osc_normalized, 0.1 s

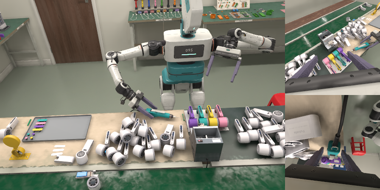R 471 -269 777, 25 75 -62, -95 32 0, 75. L 493 112 1042, 59 -38 -71, -54 -84 0, 128. Base. Camera 1540 -282 1752, -79 -3 -61, 0 100 -6

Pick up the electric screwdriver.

[0.001, 0.000, -0.007, 0.000, 0.000, 0.000, 0.45, 0.000, 0.000, 0.000, 0.000, 0.000, 0.000, -1.00, 0.000, 0.000, 0.000]
